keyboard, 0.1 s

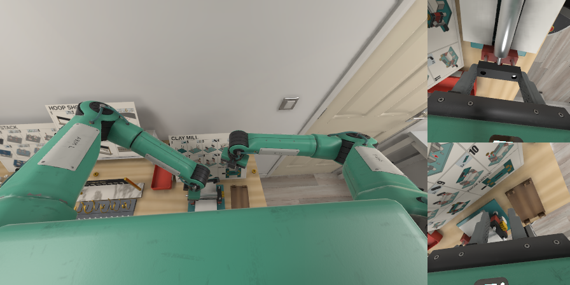R 90 636 301, 0 100 0, 92 0 -39, 32. L -112 711 201, -27 96 -2, 4 -1 -100, 71. Base. Camera 839, 0 82 58, 100 0 0

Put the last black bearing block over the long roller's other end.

L> f7 x10
